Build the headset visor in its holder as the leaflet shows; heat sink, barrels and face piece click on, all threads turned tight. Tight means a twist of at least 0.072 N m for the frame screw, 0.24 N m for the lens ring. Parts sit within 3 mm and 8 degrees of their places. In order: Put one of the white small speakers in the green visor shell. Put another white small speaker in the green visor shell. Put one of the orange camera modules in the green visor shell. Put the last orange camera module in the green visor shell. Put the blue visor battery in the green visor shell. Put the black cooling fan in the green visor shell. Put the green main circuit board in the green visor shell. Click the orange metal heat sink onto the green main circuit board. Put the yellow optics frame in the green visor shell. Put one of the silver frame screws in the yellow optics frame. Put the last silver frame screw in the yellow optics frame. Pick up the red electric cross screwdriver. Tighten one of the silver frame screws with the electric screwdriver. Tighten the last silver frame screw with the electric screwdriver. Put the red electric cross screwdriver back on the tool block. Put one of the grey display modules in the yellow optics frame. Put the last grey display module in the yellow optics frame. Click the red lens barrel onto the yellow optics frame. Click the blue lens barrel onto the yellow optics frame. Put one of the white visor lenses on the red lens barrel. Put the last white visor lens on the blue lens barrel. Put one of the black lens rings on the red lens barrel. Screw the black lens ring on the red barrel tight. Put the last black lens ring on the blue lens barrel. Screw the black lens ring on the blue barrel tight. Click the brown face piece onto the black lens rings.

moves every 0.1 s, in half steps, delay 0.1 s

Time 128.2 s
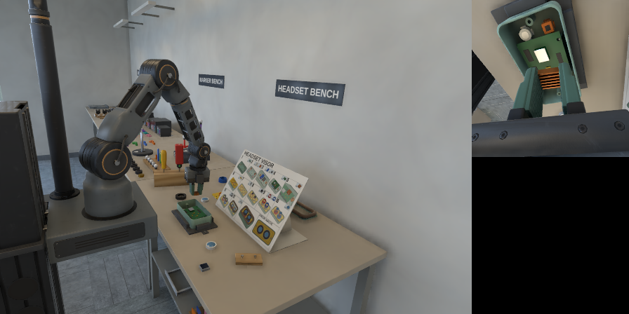C517 R465629517492600504590505544023e440506482

R508554465498486501500
R504556485
R500550496500498500500
R499540498
R500522500
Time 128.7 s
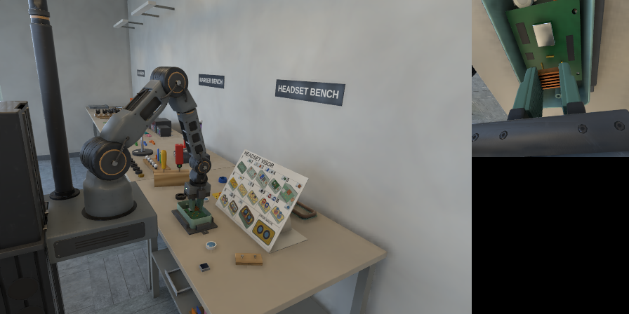C517 R466643510491600503585506552023e448514487

hold
hold
hold
hold
R500504500498500490500
R500508500496500482500
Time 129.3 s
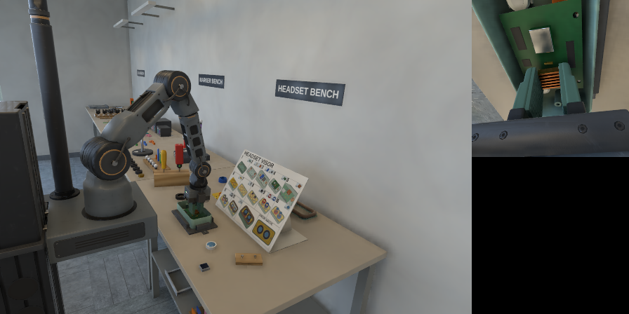C517 R466644510492600502586505552023e448515488

R498510501
R500508500498500496500
R503504501
hold
R502500499
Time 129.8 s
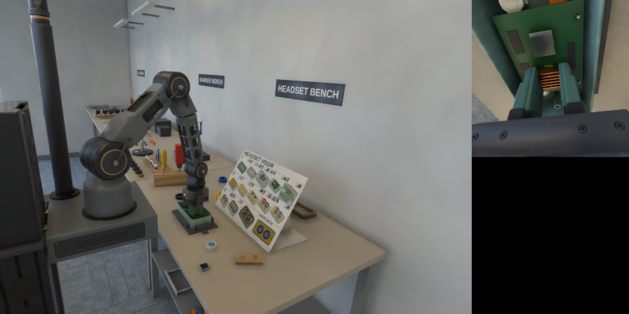C517 R466646510500600500586500552023e447516489

hold
R502500499
hold
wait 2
R500496500
R498492501
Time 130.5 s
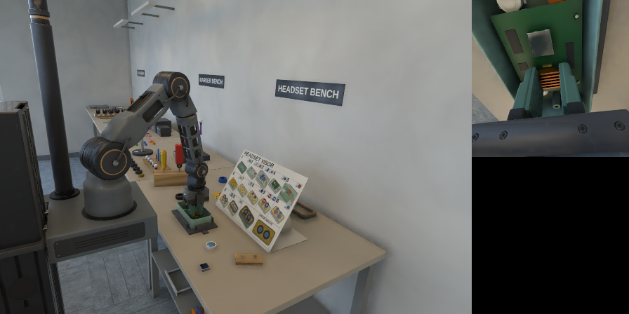C517 R466646510500600500586500552023e447516489

R497490499502500508500
R497492499505500515500
R501494502504500514500
hold
R498500501
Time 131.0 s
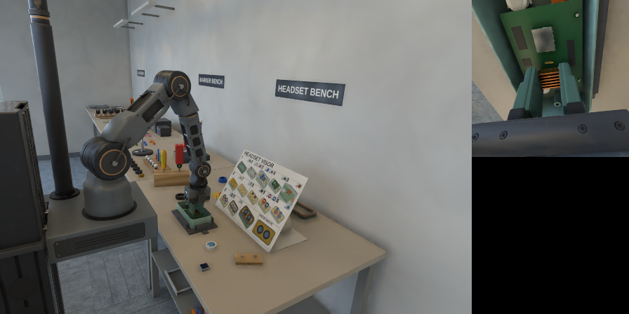C517 R466644510491600502585506552023e449515487

hold
hold
hold
R500506500
R500512500502502499500
R500510500
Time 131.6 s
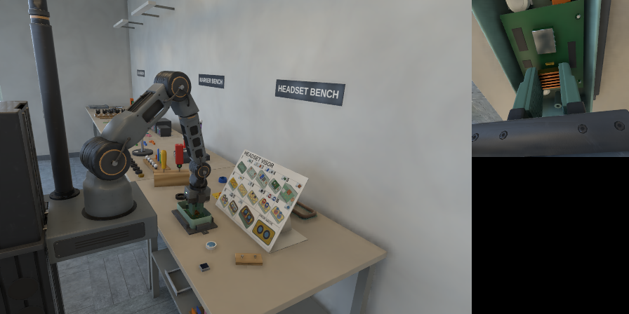C517 R466646510492600503586506551023e449516488

R502506499
R502504499
R504504498499500498500
R502502499497500495500
R500502500498500490500
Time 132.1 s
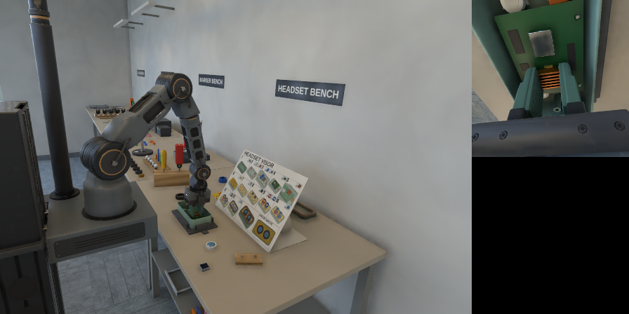C517 R466647510494600502586504551023e449517488

R498502501498500490500
R498504501498500492500
R500504500497500495500
hold
hold
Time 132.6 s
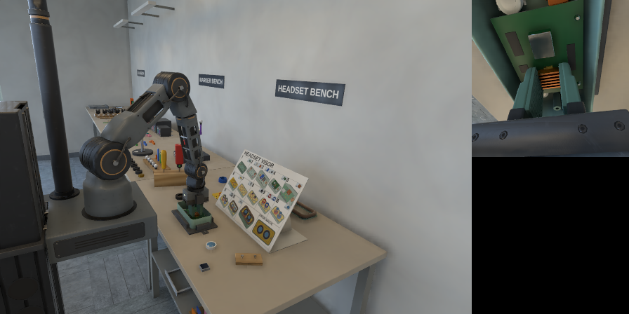C517 R466647510500600500586500551023e448516490

hold
R500508500
R500512500
R500518500
R500522500
R500526500
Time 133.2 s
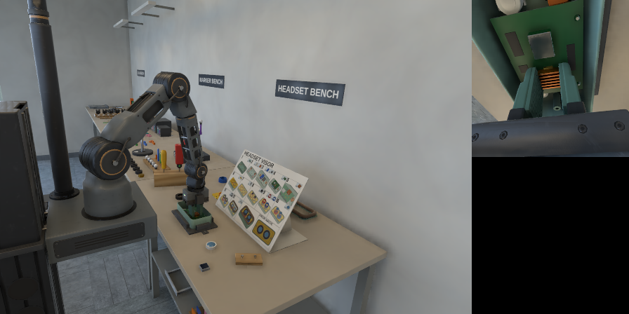C517 R466647510500600501586499551023e448517490

R500528500
R498526501
hold
R500520500
R500514500
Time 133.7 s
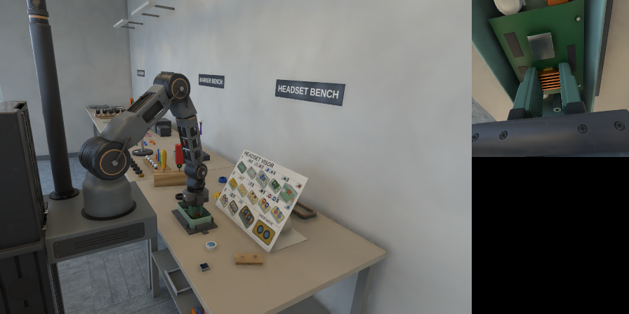C517 R466648510501600501586499551023e448517490

R500508500
R500506500
R500504500
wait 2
R498502501
R498498501
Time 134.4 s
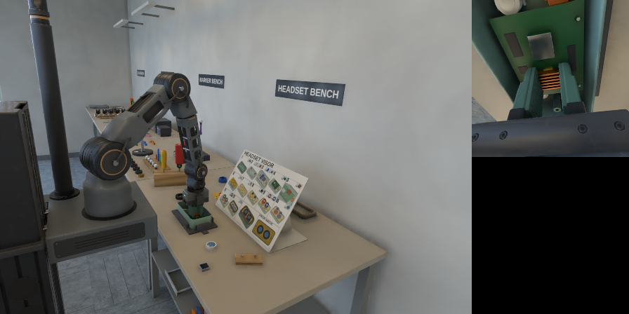C517 R466648510500600501586499551023e448517490

R500496500
R502494499
hold
hold
hold
R499504498
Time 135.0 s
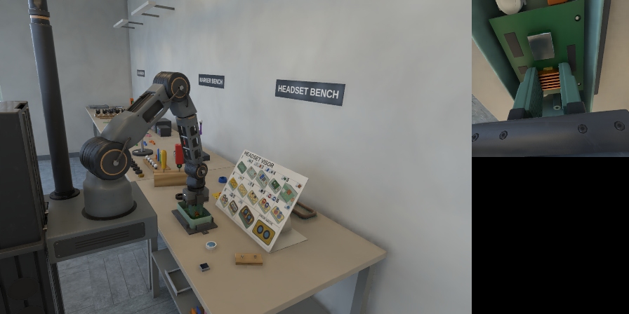C517 R466647510500600500586500551023e447516489

R500506500500500500510
R500504500500500500503
hold
hold
hold
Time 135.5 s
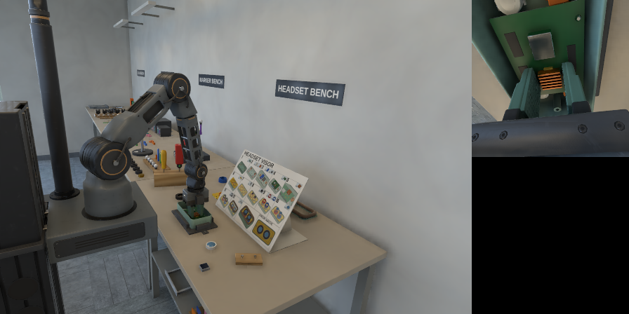C517 R466647510500600500586500551026e448517490

hold
hold
R500474500
R500448500
R499442498
R499450498
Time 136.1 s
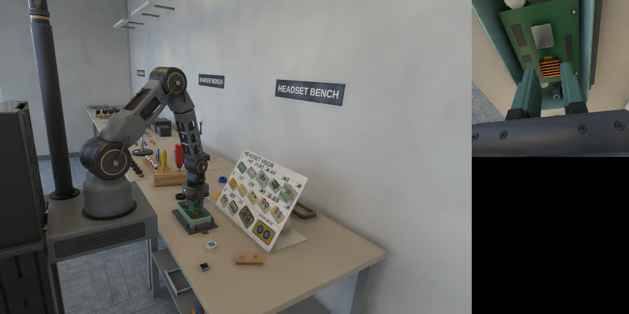C517 R466639510500600501586499551026e444510485

R500472500
hold
hold
hold
hold
B504500500
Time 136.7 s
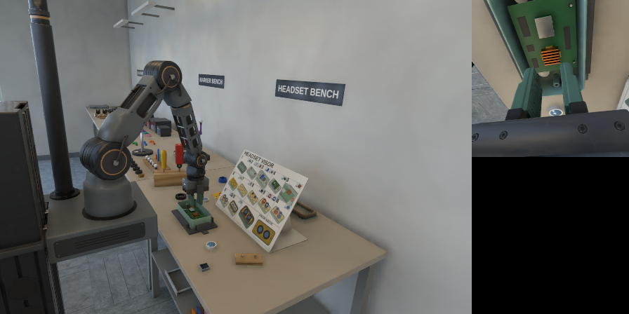C517 R466635510500600500586500551026e442508483

B517500500
B532500499
B541500499
B539500499
B528500499
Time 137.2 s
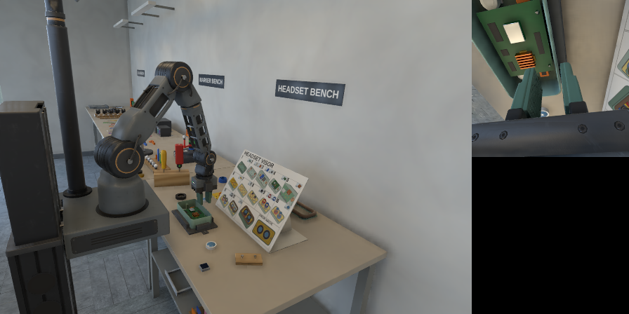C517 R479635517500600500586500551026e456508492

hold
hold
hold
hold
hold
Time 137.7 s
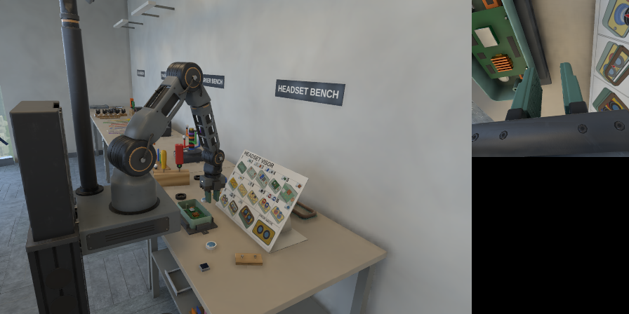C517 R482635519500600501586500551026e458508493

hold
hold
hold
R499478507500508500506
R498458519500522500500
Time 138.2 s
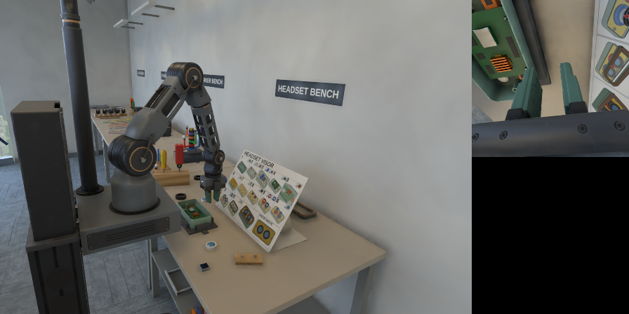C517 R482635520500600500587500550026e457507492

R493470541500550500500
R489494565500576500500
R487504577498588501500
R487504577500592500500
R491504575500592500500
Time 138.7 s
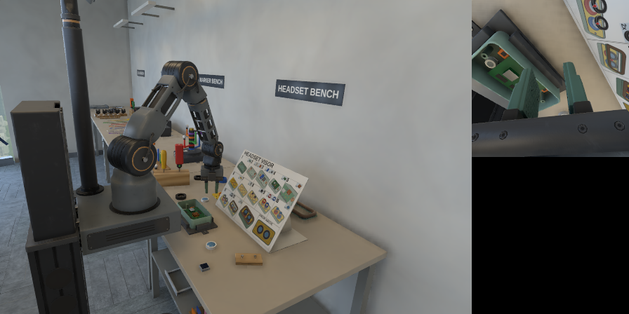C517 R480630535500600500600500491032e453509498

R495504573500590500500
R499502573500592500500
R505502573502592499500
R513504571502590499500
R519504568500590500500
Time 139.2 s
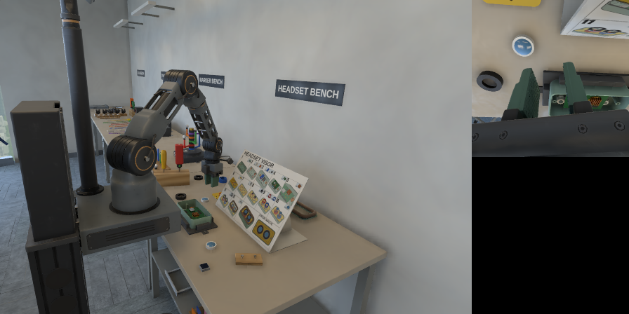C517 R479631555500600500558500418032e453517508

R525504568500592500500
R531504565502592499500
R537504564502590499500
R543502564502590499500
R545502563502592499500
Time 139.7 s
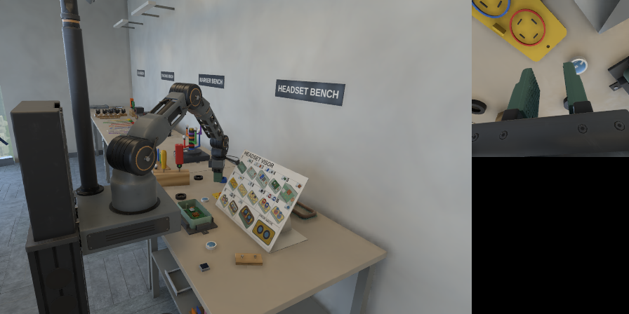C517 R488632574500600500475500403032e457530516

R544504561502590499500
R542514556502580499500
R536524547501568497500
R522536527501542497500
R507540510
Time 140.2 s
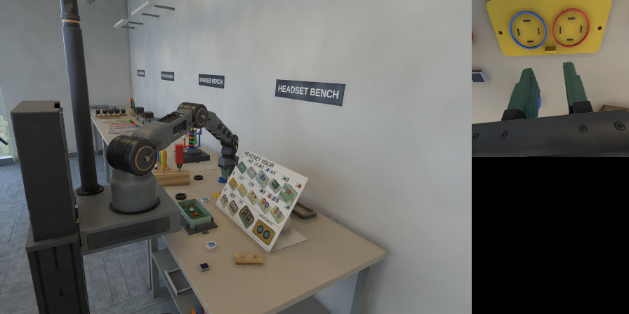C517 R498636588500600500416500445032e461550522

R503526501
R500508500
R500500500
hold
hold
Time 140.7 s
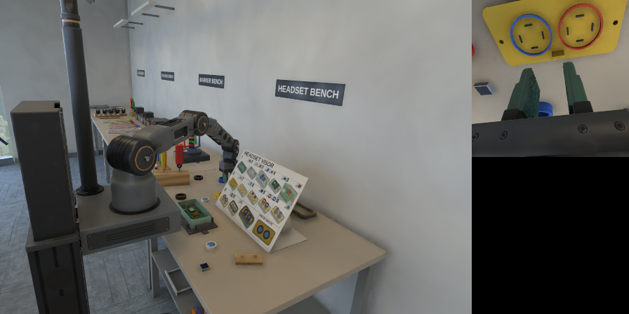C517 R499641589500600500415501447032e461552523

R497516488
R494534478501502502500
R496542482
R498540490500502500500
R498538496
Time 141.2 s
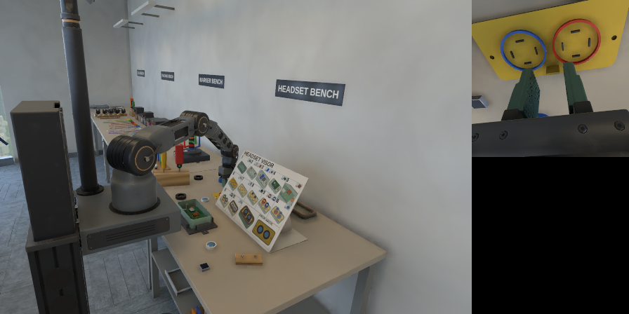C517 R498649585500600501414500448032e462554523

R499530498
R500516500
R500506500
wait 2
R502498499500500500477
hold
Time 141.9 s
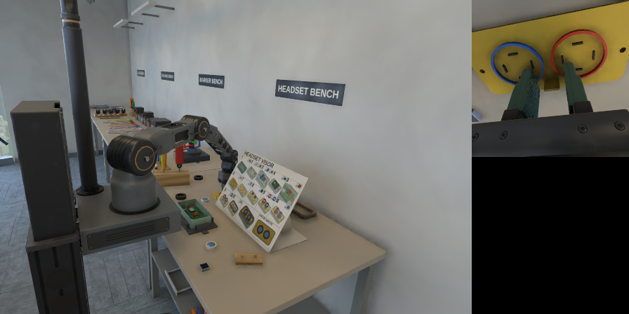C517 R498653585500600501414500448032e462557523

R500500500
hold
hold
hold
hold
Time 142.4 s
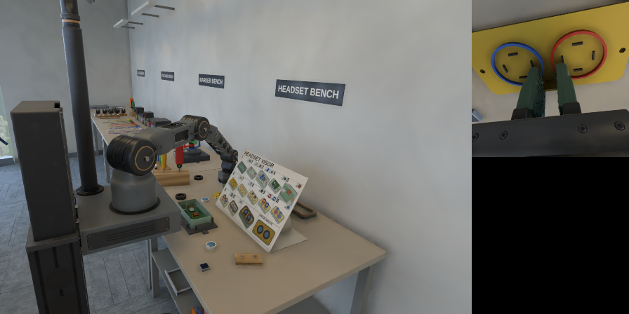C517 R498653585500600501414500448017e462557523

hold
R497470499500498500500
R492442497500490500500
R469434495500464500500
R444446489498434501500
R431466486498418501500
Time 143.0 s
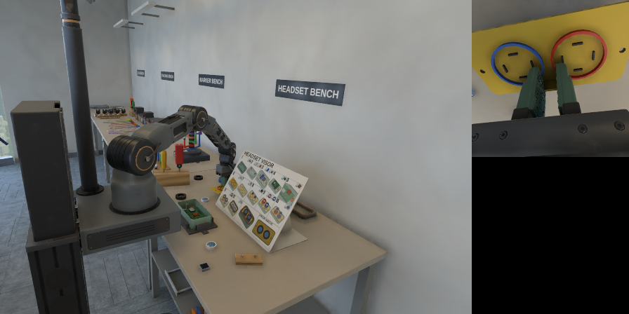C517 R491641584500600501432501427017e458543521

R429484485498414501500
R427494486498412501500
R425494487498412501500
R425494487501412502500
R428494487501412502500
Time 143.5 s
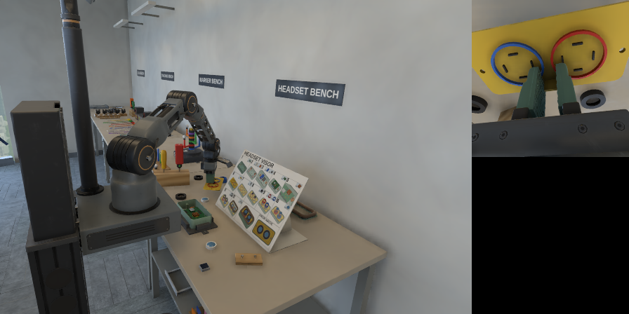C517 R471638580500600500509500400017e448531521

R431494484498412501500
R432494483498412501500
R442494481500412500500
R451494475500412500500
R461494470498412501500
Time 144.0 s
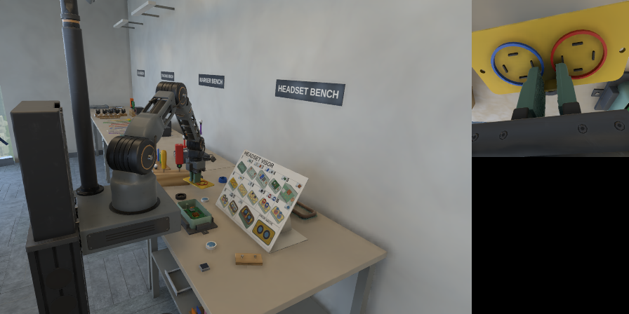C517 R454637575500600500580500440017e440524519

R471494467498412501500
R482494462500412500500
R491494458500412500500
R502494453498412501500
R512494450498412501500
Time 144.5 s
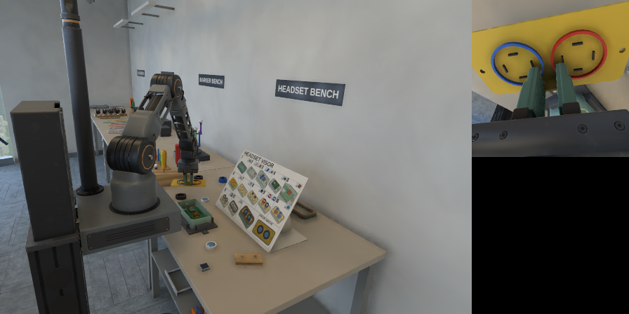C517 R449635564500600500598500520017e438517514

R523494445500412500500
R529494440500412500500
R535494437498412501500
R539494437498410501500
R538494436500410500500
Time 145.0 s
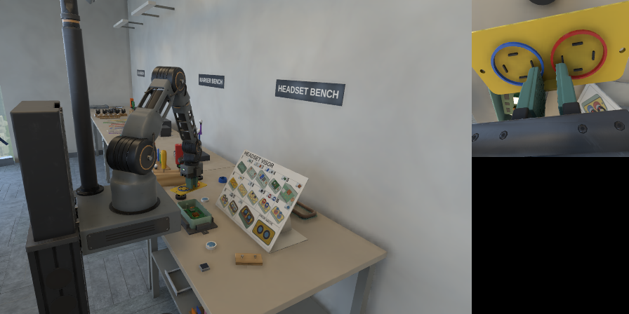C517 R458634548500600500549500587017e443511506

R538494436500412500500
R539494437500412500500
R539494437500412500500
R537496438500414500500
R532504445500424500500
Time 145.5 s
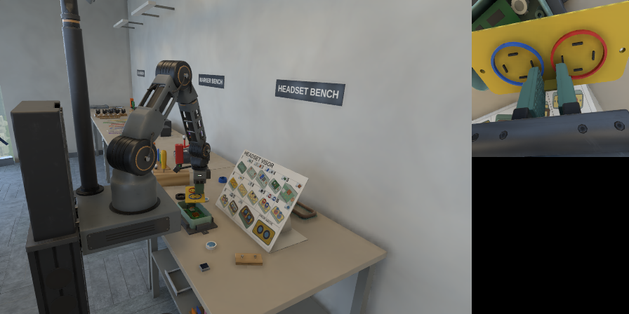C517 R469632530500600501469499595017e449506497

R520522468500452500500
R507536488500478500500
R501526497
hold
hold
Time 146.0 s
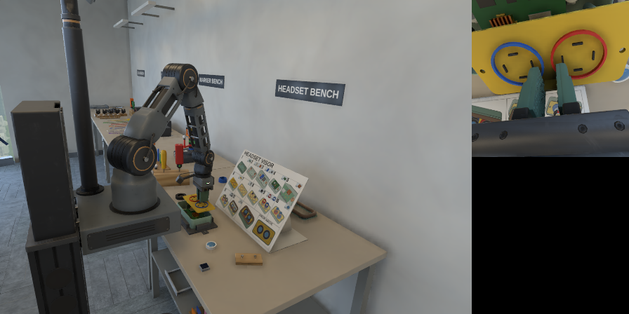C517 R471638525500600501448499585017e453509498

hold
hold
R491500482
R484502466
R483504459
R485504463498500501500
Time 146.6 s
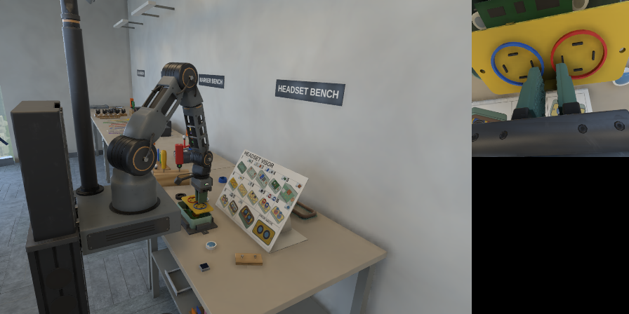C517 R469638521500600501448499586017e453508497

R490504478
R497506493
R500512500
R500518500
R500520500
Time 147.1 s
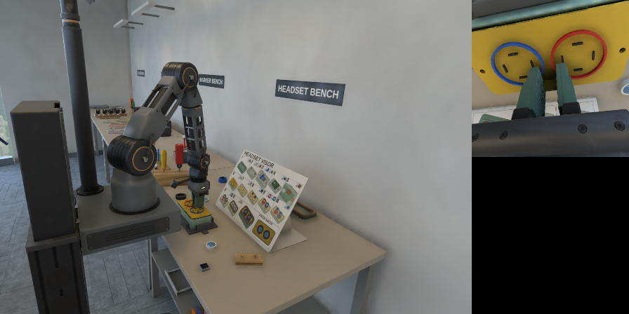C517 R468640517500600500448500586017e454509498

R500518500
R500510500
R500504500
hold
hold
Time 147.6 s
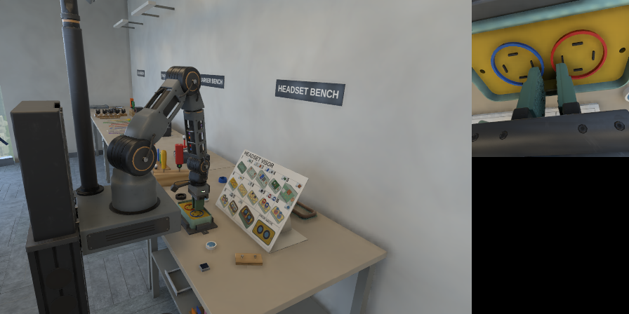C517 R468644517500600500448500586017e456511500

R500500500500500500510
R500500500500500500503
hold
hold
hold
hold
